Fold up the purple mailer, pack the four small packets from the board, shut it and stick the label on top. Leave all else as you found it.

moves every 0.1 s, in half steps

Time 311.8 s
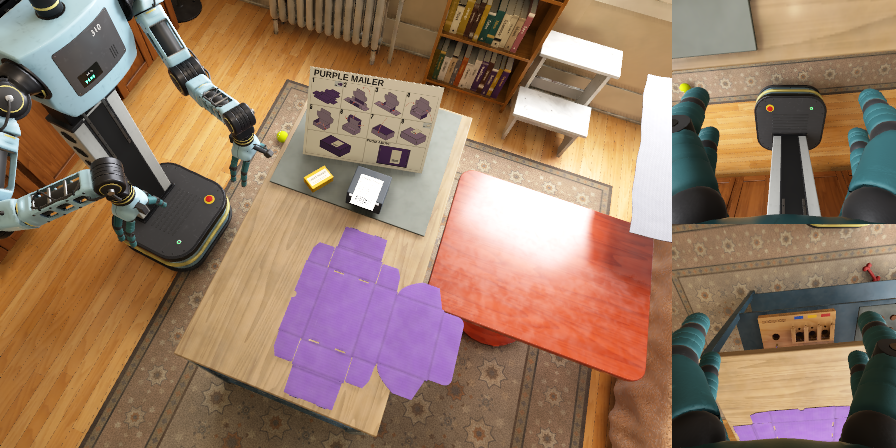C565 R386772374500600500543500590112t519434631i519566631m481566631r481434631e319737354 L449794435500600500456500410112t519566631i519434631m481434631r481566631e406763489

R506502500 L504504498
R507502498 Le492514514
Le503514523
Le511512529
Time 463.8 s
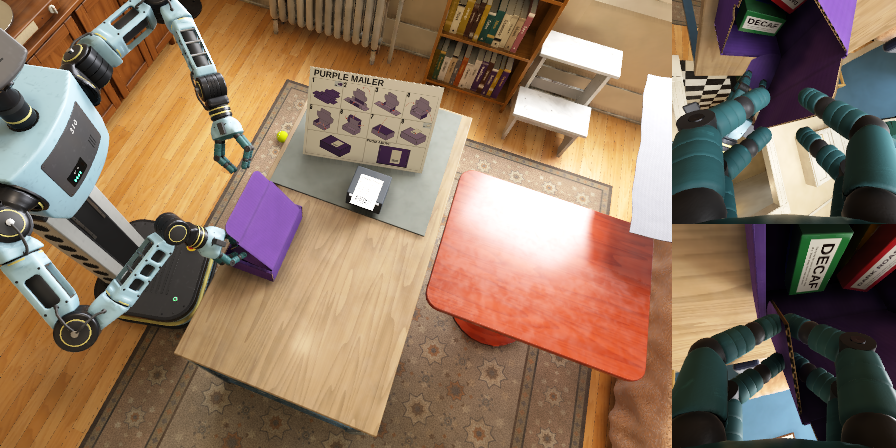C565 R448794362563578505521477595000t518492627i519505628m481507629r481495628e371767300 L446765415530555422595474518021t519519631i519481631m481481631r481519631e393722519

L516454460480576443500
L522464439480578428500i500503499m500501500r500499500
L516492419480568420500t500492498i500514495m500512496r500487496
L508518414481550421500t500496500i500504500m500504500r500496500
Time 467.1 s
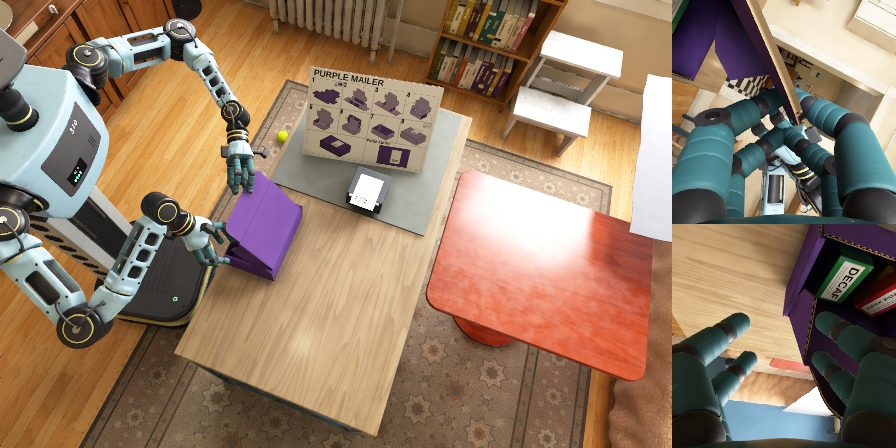C565 R439778355547587484504516599052t518465631i519534631m481534631r481467631e380755301 L450767397514522404543411486000t519506630i519493630m481495630r481504630e401747509

R535480437457432531500t500498500e500398462
R557492449484412523500e468434450
R568498457501402520500e455466452
R573500461507398515500e458482460
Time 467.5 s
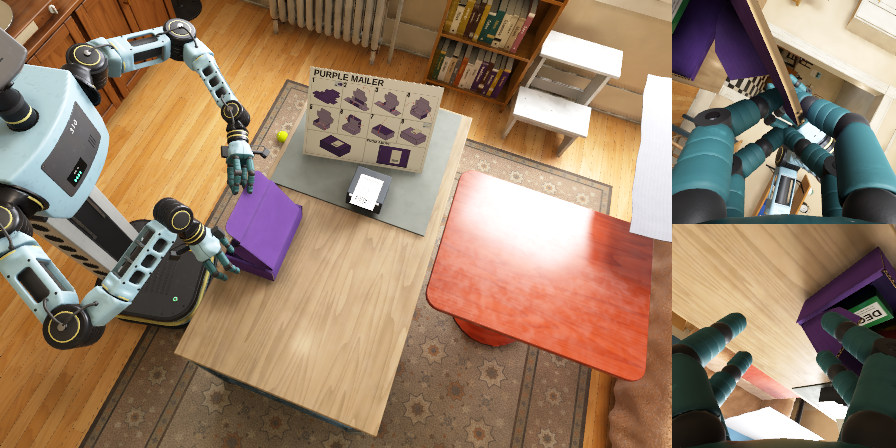C565 R445776346540591486460531586057t518463631i519537631m481537631r481463631e380743296 L450767397514522404543411486000t519506630i519493630m481495630r481504630e401747509

R577500463509396514500e470490474 Le490484516
R576506481503396500500
R575516505494396478500
R571526526489398459500
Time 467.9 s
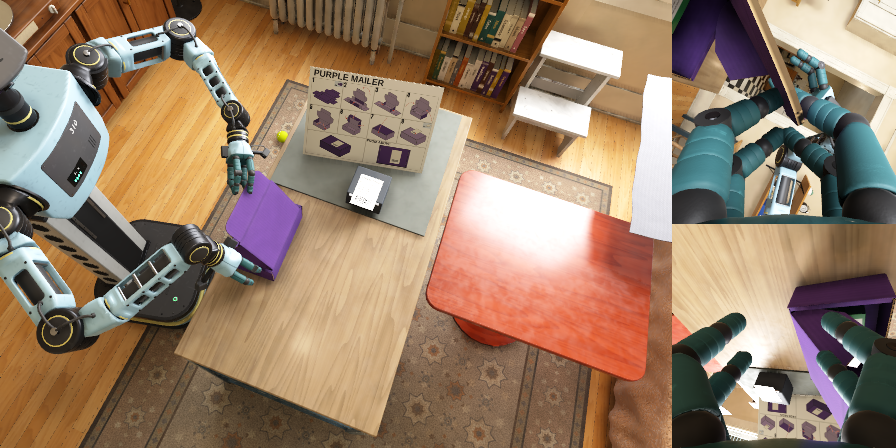C565 R455776343537593508422526557057t518463631i519537631m481537631r481463631e379742294 L450767397514522404543411486000t519506630i519493630m481495630r481504630e401746509

R570532536486398448500
R570534539484398444500
R570536542484398444500
R570536542483398442500
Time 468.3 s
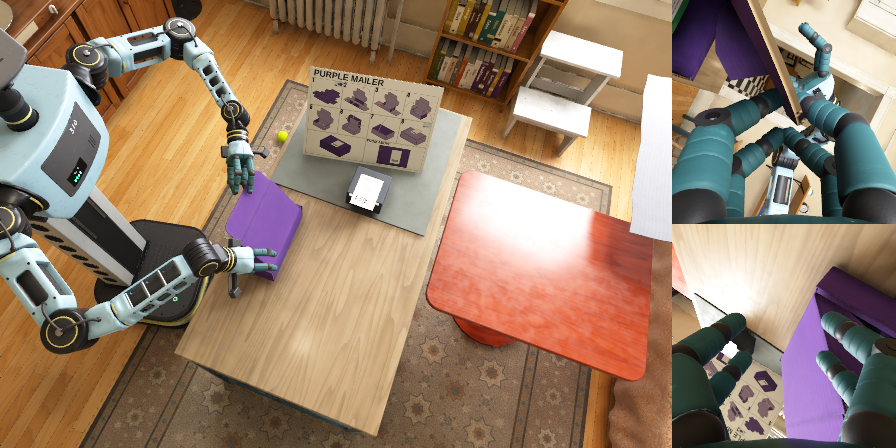C565 R467781350551581529415553498058t518463631i519537631m481537631r481463631e378747295 L450767397514522404543411486000t519506630i519493630m481495630r481504630e401746509

R572536541483400442500
R568540548484402444500
R562542559486404445500
R547534553489424456500
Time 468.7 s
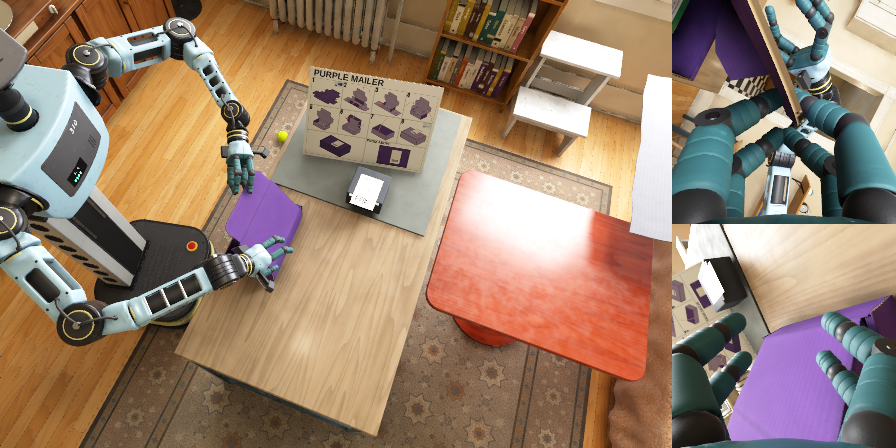C565 R477786358550569552449572453058t518463631i519537631m481537631r481463631e383752302 L450767397514522404543411486000t519506630i519493630m481495630r481504630e401746509

R529522536494454472500
hold
hold
hold
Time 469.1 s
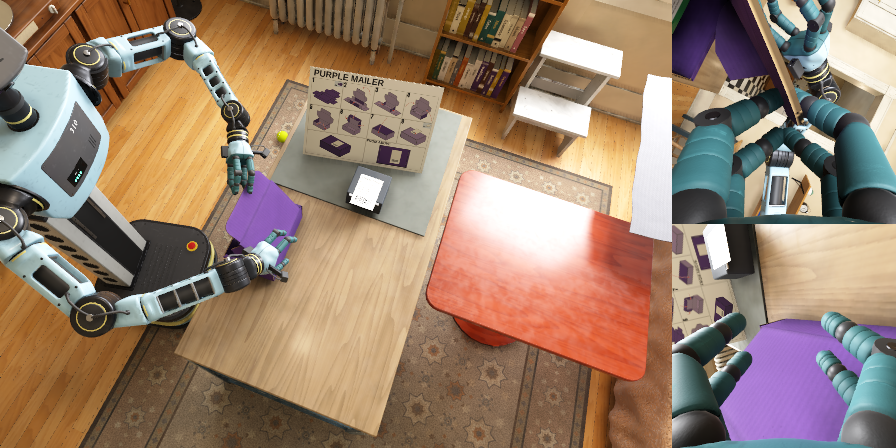C565 R480788363547565559468575443058t518463631i519537631m481537631r481463631e385755306 L450767397514522404543411486000t519506630i519493630m481495630r481504630e401746509

hold
R522516526494470483500
R537528554489440468500
R549536582485416455500
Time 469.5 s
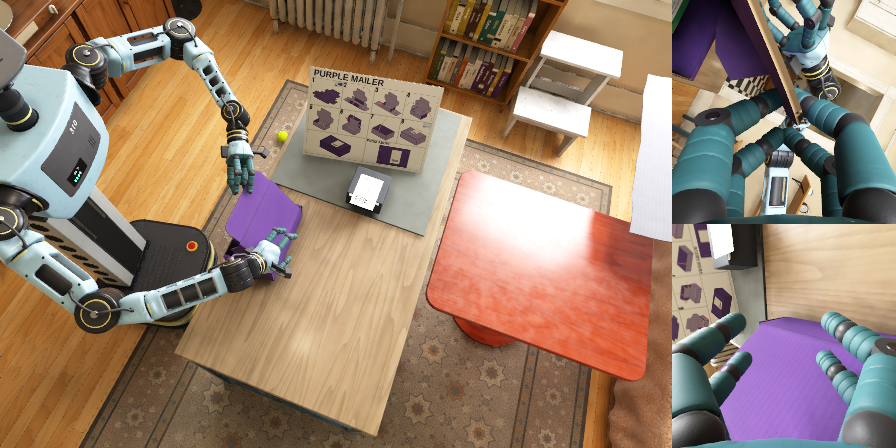C565 R480789365545564562476576439058t518463631i519537631m481537631r481463631e388756310 L450767397514522404543411486000t519506630i519493630m481495630r481504630e401746509

R552536593485414452500
R535532591489436462500
R515530577494464478500
R506526552
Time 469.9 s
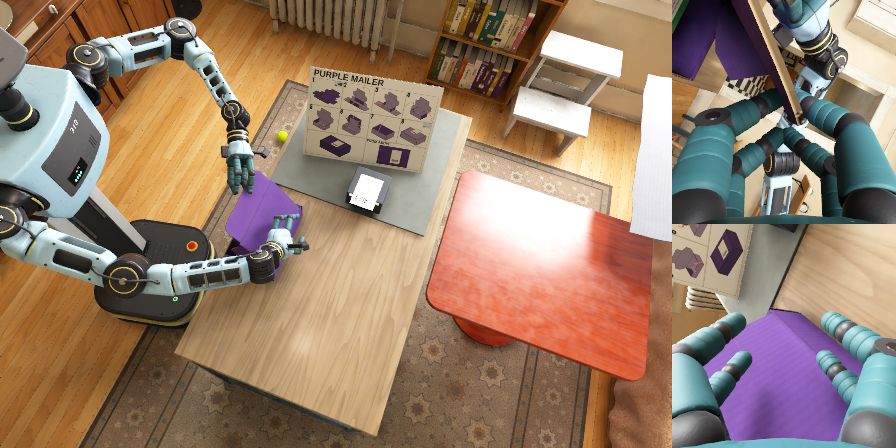C565 R485794380530560574521572434058t518463631i519537631m481537631r481463631e398755329 L450767397514522404543411486000t519506630i519493630m481495630r481504630e401746509

R502522530 L503506500498500496500
R506516514 L494518503492502476500
L486530509483504454500
R510508501500498500500 L478542512479504438500
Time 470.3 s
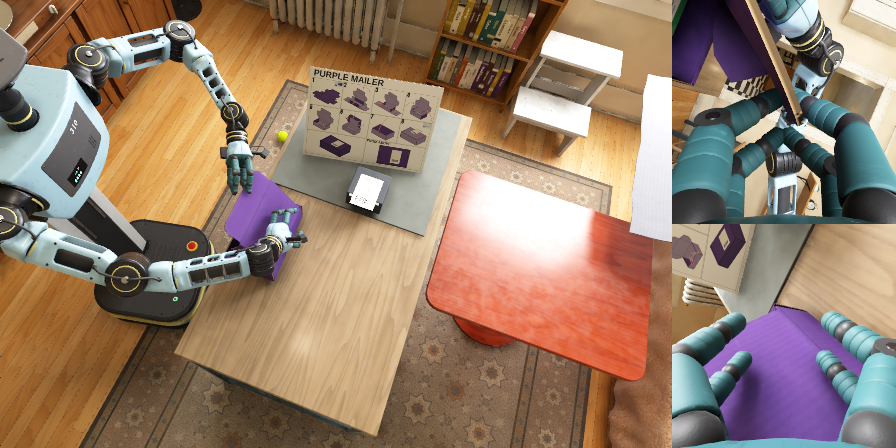C565 R483796386529560575525571434058t518463631i519537631m481537631r481463631e397756330 L450768397515519403537408487000t519506630i519493630m481495630r481504630e399750510

L478550512476502433500
R511508497499498499500 L482552510476500436500
R513508498496498499500 L489552509477498443500
R513508498496498499500 L496552507480498454500
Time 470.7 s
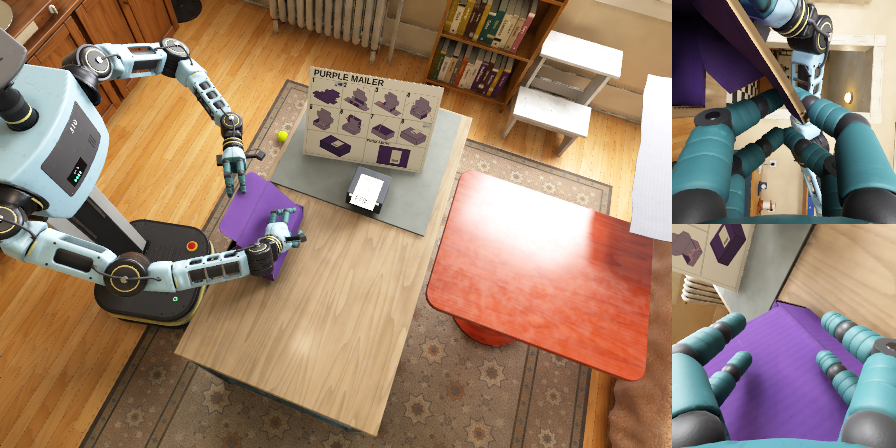C565 R483797386529560575526570434058t518463631i519537631m481537631r481463631e397756330 L445775399516500401499400500000t520507631i519493630m481495630r481504630e389766509

R511506500497496497500 L500548503483498462500
R510508498 L506548500488498469500
R510508498499498499500 L513546495491498478500t498472482i501536472
L520544494494498483500
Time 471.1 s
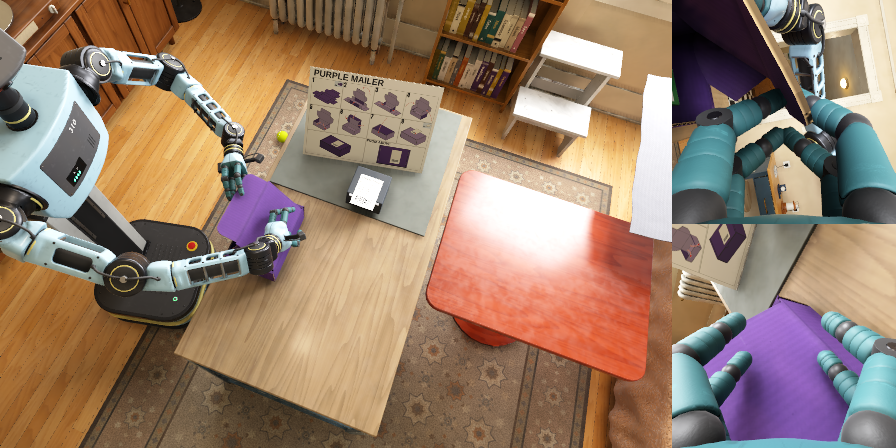C565 R482796387529561574529568433058t518463631i519537631m481538631r481463631e397756330 L444781400516489402480402508000t519508631i519495630m481495630r481504630e384775504

L525542491i501535473
L525538491i501535473
R513510498500500503500 L525532491t500478488i501528481m500528480r500471479
L520526494500500500500t501493497i500511495m500511495r500489495
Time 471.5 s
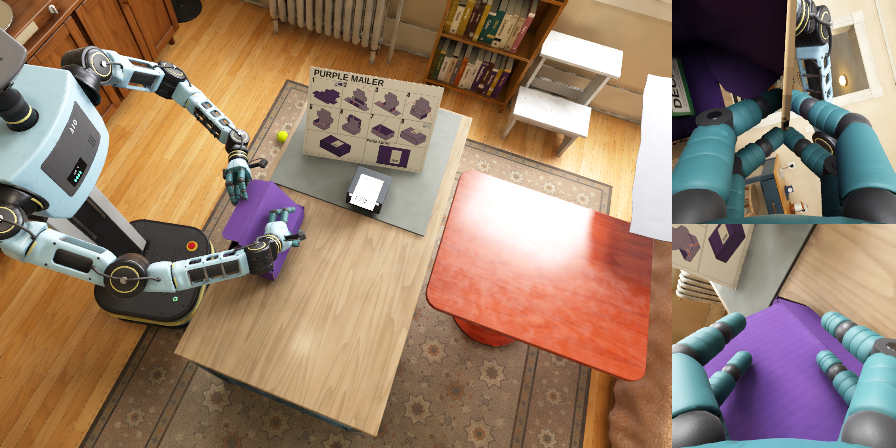C565 R482796387529561574529568433058t518463631i519537631m481537631r481463631e397756329 L446786399515487402476403509000t518507630i519494630m481495630r481504630e384779499

L515520495t501502501i500499500m500499500r500501500
L511516497502500504500t501504500i500497499m500497500r500503500
L508514497504500510500t501505500i500495499m500495499r500505499
L507512496506500514500t501516499i500483500m500484500r500517500
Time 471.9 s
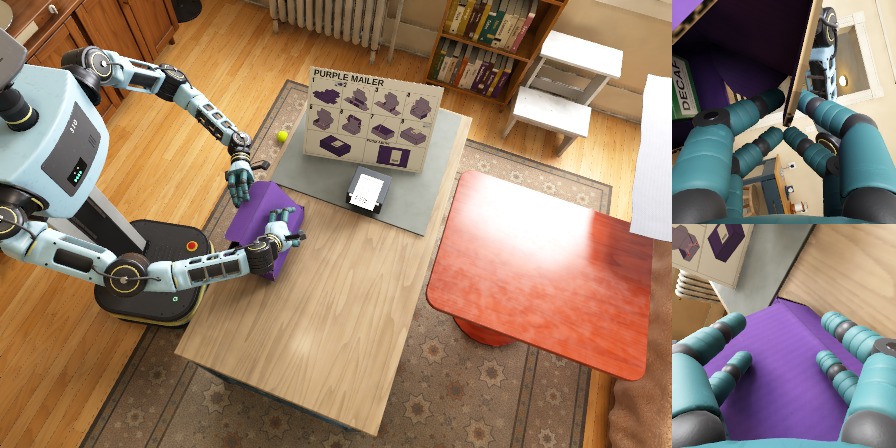C565 R483797387529561574529568432058t518463631i519537631m481537631r481463631e397756329 L448788399515487402476403509003t518512631i519493630m481492631r481507631e385779498

L506510497508500521500t501529499i500472501m500473501r500529501
L504508498511500527500t501531497i500475501m500475501
L503508500512500531500t500524496
Rm500501500 L500506500514500535500t500513497i500492500r500508499
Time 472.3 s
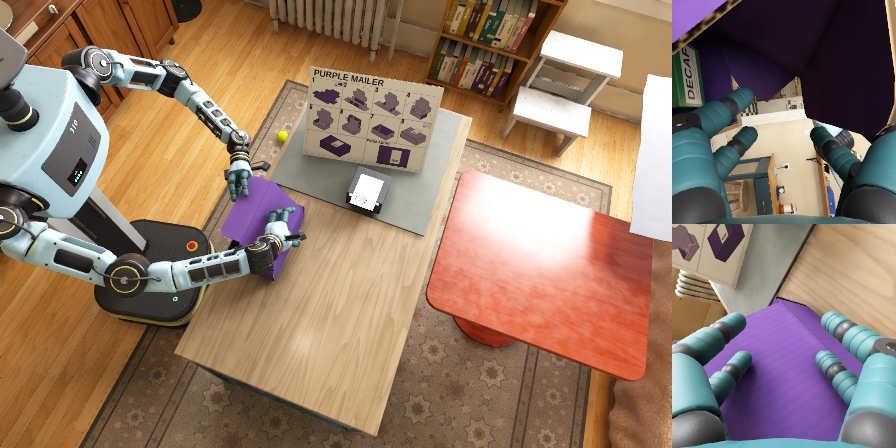C565 R482797387528561574529568432058t518463631i519537631m481536631r481463631e397756329 L448789399517494402489401504063t519546629i519467631m481467631r481533632e386777501

L500504500515500539500t500504499m500496500
L497502500515500542500t500498501i500498500e515440548
Rm500502500 L499500501515500545500t500494502r500501500
L499502501517500546500t500491502
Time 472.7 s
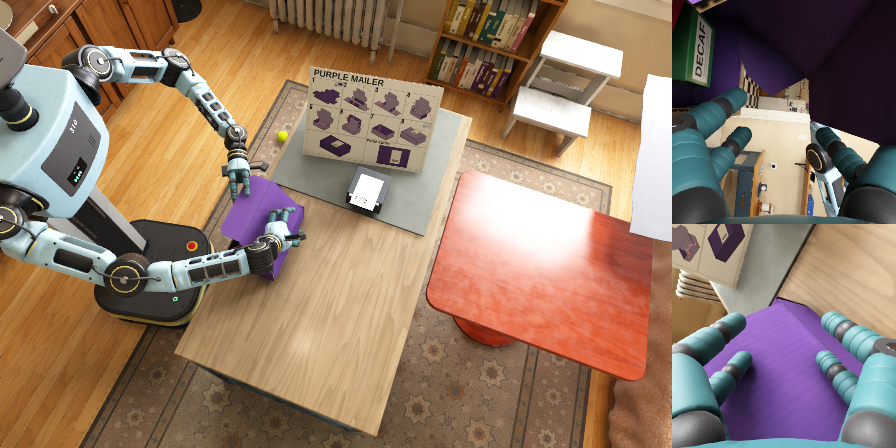C565 R482797387529561574529568433058t518463631i519537631m481537631r481464631e397756329 L447789399517506402511401496071t519551628i519463631m481463631r481536631e390769506

Rr500499500 L500502500518500548500t500489502
L501504501518500548500t500485502i500515498m500515498r500487498
Rr500498500 L503506500518500545500t500472499i500533491m500533491r500472491
R510510498497498500500 L504512498515502539500t500465495i500543483m500543483r500463484
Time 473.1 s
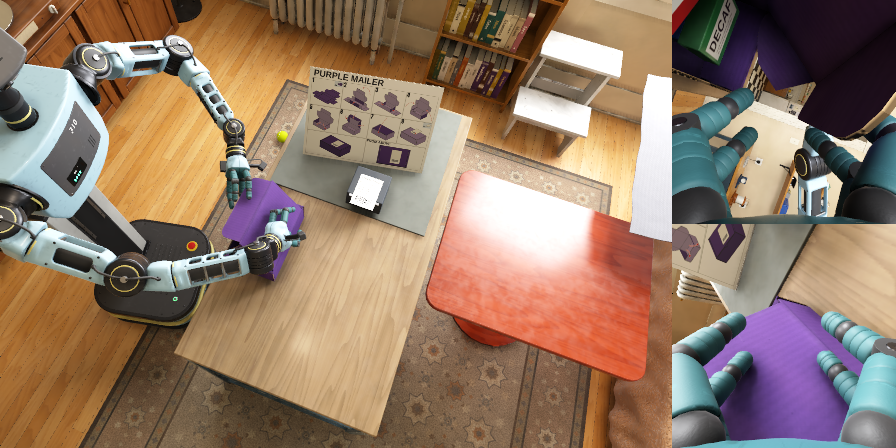C565 R482796387529561574529568433058t518463631i519537631m481537631r481464631e397756330 L445788400514518403535407488049t518540630i519475630m481475630r481523629e394760509

R510510498497496500500 L503516500514502532500t500497501i500488501m500488501r500514502
R510510498496496499500 L501522501511500527500t501508502r500527506
R508510500494494497500 L501530501509500520500t501514503i500465507
R507510501493494496500 L503534500503500506500t502508501i500483502
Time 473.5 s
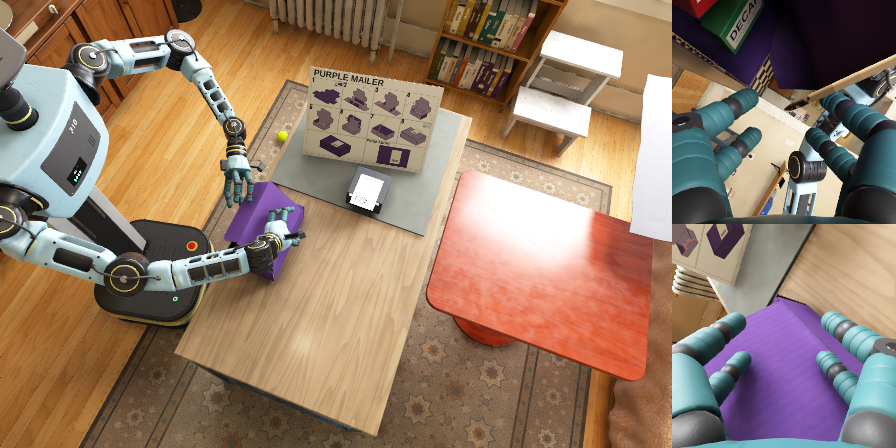C565 R482797387528562573531566432058t518463631i519537631m481537631r481463631e397756330 L444791400511525404549414483053t518537631i519468631m481469631r481531631e397756509

R507510501491494495500 L504536498498500493500t502504501i500494501
L506530497
R508510500496496499500 Lt502498500i500501500
Lt502496500
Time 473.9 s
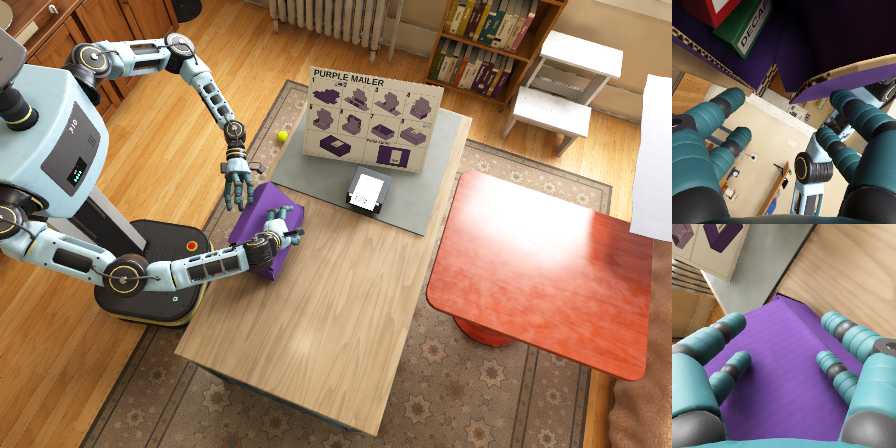C565 R481797387528564571535563430058t518463631i519537631m481537631r481463631e397756329 L444794400512524404546413484065t518543632i519462631m481463631r481536631e395759508

Rr500501500 Lt502495500
Lt502494500
Lt501493500
Lt501493500
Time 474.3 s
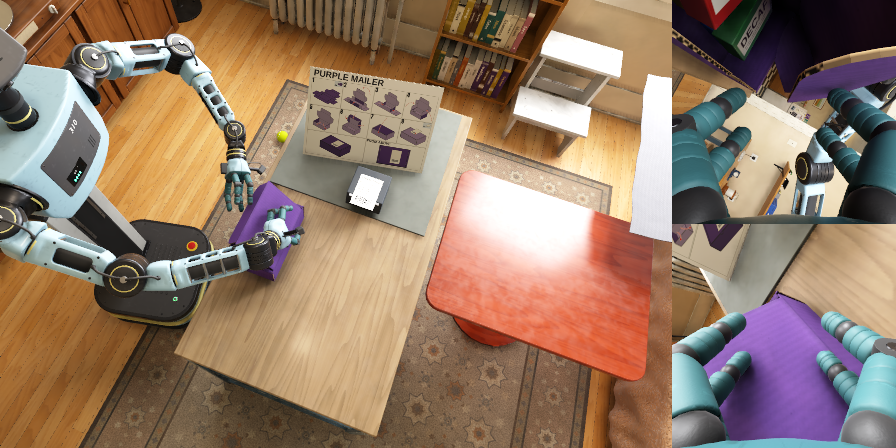C565 R481797387528564571536562430058t518463631i519537631m481537631r481463631e397756329 L444794400512524404545412484062t519541631i519463631m481463631r481537631e395760508

Lt501493500
R513510498499500501500 L507512498500502500500t501493500
R513510501496498499500 L510522501498504493500t501493499
R513512504490496496500m500502501 L511532505495504487500
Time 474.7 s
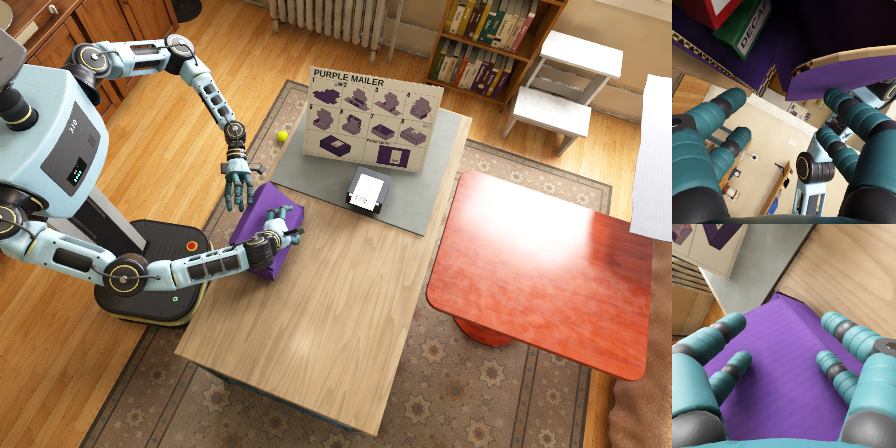C565 R481797388528565571537561430058t518463631i519537631m481537631r481463631e397756329 L444795400511523403544412484059t519538631i519463631m481463631r481537631e395760508

R511512505486492492500 L509540505494502483500t501494499
R509514508481490491500 L504544504492500482500t501495500
R506514508480488489500 L503546503492500482500
R503514508478488488500r500499500 L503546503492500482500
